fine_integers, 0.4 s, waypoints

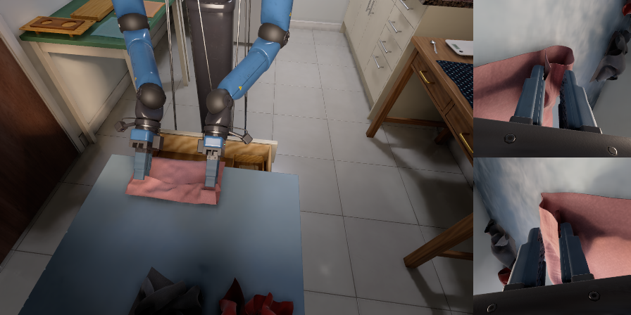R 502 -96 148, 79 0 -61, -61 0 -79, 20. L 501 99 149, 79 0 -62, 62 0 79, 20. Base. Camera 892 199 727, -65 -5 -76, -11 99 3
50188,-9639,14833,-16786,16782,-8241,1979,50061,9925,14908,16747,16829,8207,2006,0,0,0

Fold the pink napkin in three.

48131,-9666,15335,-16789,16779,-8251,1984,48063,9860,15331,16810,16782,8229,2012,1,4,4
